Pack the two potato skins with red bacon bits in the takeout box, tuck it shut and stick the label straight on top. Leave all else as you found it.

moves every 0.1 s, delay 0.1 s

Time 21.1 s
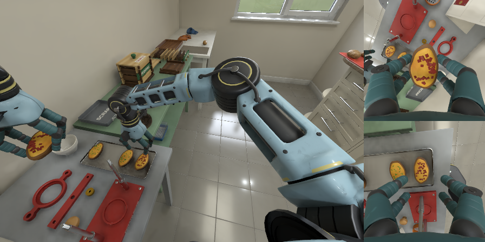C544 R453623334501600500595499469058t519463631i519537631m481537631r481463631e524546318 L414569300490599497407490463041t519528631i519471631m481467631r481530631e383529236 E478544

R498513498
hold
hold
hold
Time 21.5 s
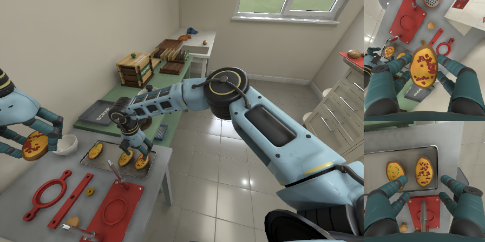C544 R452628333500600500595500469058t519463631i519537631m481537631r481463631e523548318 L414568299490599496408490463041t519528631i519471631m481467631r481530631e383528236 E478544

hold
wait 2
L503500500
hold
hold
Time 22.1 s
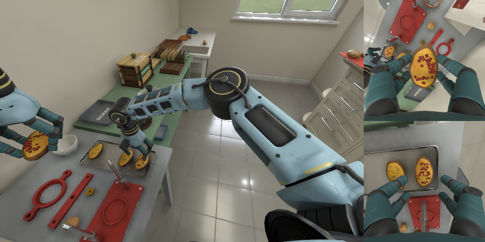C544 R452628334500600500595500469058t519463631i519537631m481537631r481463631e523548318 L415568299490599496408490463041t519528631i519471631m481467631r481530631e383528236 E478544

L502499499
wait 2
R501506500
R501514500
R501525499
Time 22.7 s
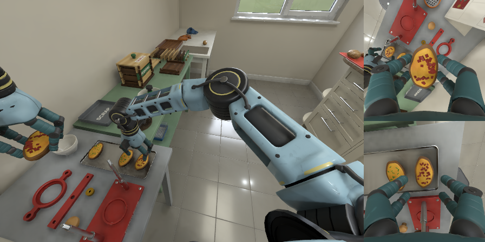C544 R452630334500600500595500469058t519463631i519537631m481537631r481463631e522549318 L415568299490599496408490463041t519528631i519471631m481467631r481530631e383528236 E478544

R500532499
R500534499
R500531499
R500523499
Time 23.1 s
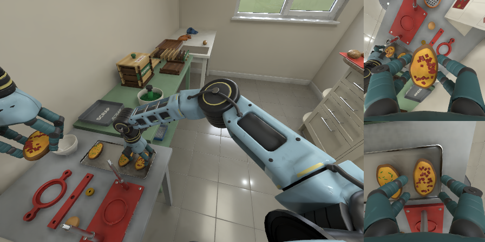C544 R451643333500600500595500469058t519463631i519537631m481537631r481463631e520556317 L415568299490599496408490463041t519528631i519471631m481467631r481530631e383528236 E478544

R499516500
R497511501
R495508501
R496506500
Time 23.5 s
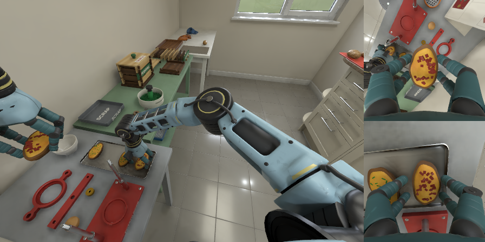C544 R450647334500600500595500469058t519463631i519537631m481537631r481463631e517560316 L415568299490599496408490463041t519528631i519471631m481467631r481530631e383528236 E478544

R498504500
hold
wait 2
Rt500505500i500495500m500495500r500505500
hold
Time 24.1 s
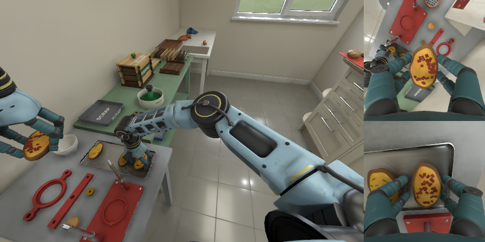C544 R449648334500600500595500469058t519463631i519537631m481537631r481463631e516561315 L415568299490599496408490463041t519528631i519471631m481467631r481530631e383528236 E478544

Rt500505500i500495500m500495500r500505500
Rt500505500i500495500m500495500r500505500
Rt500505500i500495500m500495500r500505500
Ri500495500m500495500r500505500
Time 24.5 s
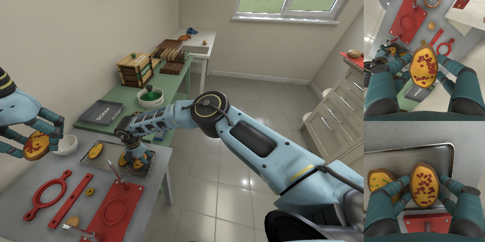C544 R449648334500600500595500469048t519469631i519532631m481532631r481469631e516561315 L415568299490599496408490463041t519528631i519471631m481467631r481530631e383528236 E478544

Rt500505500i500495500m500495500r500505500
Rt500499500r500505500
Rt500499500i500494500m500494500r500506500
hold
Ri500494499r500501499
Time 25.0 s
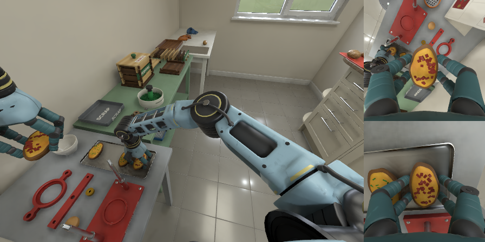C544 R449648334500600500595500469048t519468631i519531632m481531632r481471632e516561315 L415568299490599496408490463041t519528631i519471631m481467631r481530631e383528236 E478544

R501500499i500494499m500498499
Ri500494499r500502499
Rt500501499r500501499
Rt500501500
Ri500494500m500499500
Rt500501500r500501500
Rt500503499i500495498m500495499r500505499
